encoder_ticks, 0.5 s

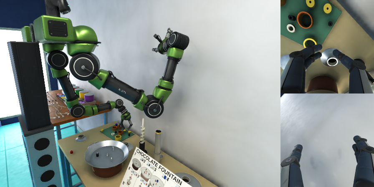R joints 32 51 116 102 -108 24, 566 -245 860, 62 73 29, 33 -58 75, 126, tips 0 -75 146, 12 74 147, -12 74 147. L joints -8 8 85 32 -68 124, 548 104 121, 1 0 -100, 53 -85 0, 27, tips 0 23 145, 12 -21 147, -12 -21 147. Torso joints 709. Base. Camera -207 -907 810, 65 71 -28, 74 -67 2
2408,2627,3366,3207,820,2327,126,0,-75,146,12,74,147,-12,74,147,1963,2134,3021,2416,1273,3454,27,0,23,145,12,-21,147,-12,-21,147,709,0,0,2048

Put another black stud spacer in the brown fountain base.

2409,2626,3368,3209,820,2328,126,0,-75,146,12,74,147,-12,74,147,2006,2259,2754,2450,1397,3382,27,0,23,145,12,-22,147,-12,-22,147,709,0,0,2048
